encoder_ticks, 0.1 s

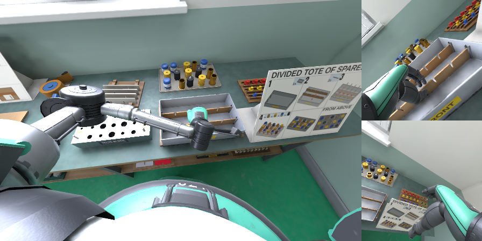R joints 10 124 32 102 117 -79 28, 418 -310 527, 0 0 -100, 100 0 0, 96, tips 15 -12 123, 21 106 124, 4 106 125, -13 107 122, -28 104 102. L joints 66 22 -99 119 11 -98 103, 391 -28 56, 19 1 -98, -98 -9 -19, 11, tips 15 -35 124, 24 -61 125, 6 -62 125, -10 -40 66, -21 -39 59. Torso joints 281. Base. Head 8 53. Camera 109 10 520, 52 9 -85, 14 -99 -1
2160,3459,2409,3212,3376,1146,2366,96,15,-12,123,21,106,124,4,106,125,-13,107,122,-28,104,102,2802,2298,927,3398,2168,931,3216,11,15,-35,124,24,-61,125,6,-62,125,-10,-40,66,-21,-39,59,281,0,0,2048,2142,2654

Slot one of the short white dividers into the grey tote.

2160,3459,2409,3211,3376,1146,2366,96,15,-12,123,21,106,124,4,106,125,-13,107,122,-28,104,102,2842,2337,988,3452,2237,907,3175,6,15,-36,123,23,-60,125,6,-60,125,-10,-40,65,-21,-39,59,281,0,0,2048,2142,2654
